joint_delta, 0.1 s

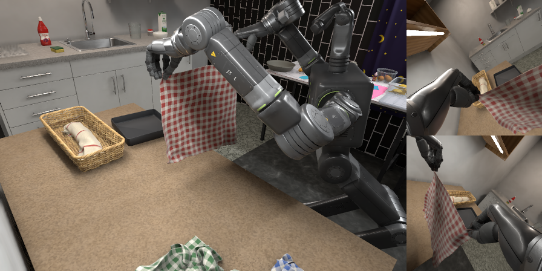R joints 141 -1 -77 91 82 -97 91, 394 133 385, 24 9 -97, 97 5 24, 0, tips 14 39 125, 22 50 126, 4 48 126, -13 47 122, -28 49 109. L joints 122 65 -74 74 109 -72 -13, 558 381 386, 30 -24 -92, -81 44 -38, 0, tips 13 -42 125, 21 -49 125, 4 -51 126, -13 -47 122, -28 -49 109. Torso joints 195. Base. Camera 272 1045 603, 21 -84 -50, -96 -27 4

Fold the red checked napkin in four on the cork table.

R501502502503501498501500t502518494i499491496m500495497r500500500l500500500 L502500501502500499502500t504484494i499509496m500505498r500500500l500499500 B501501500
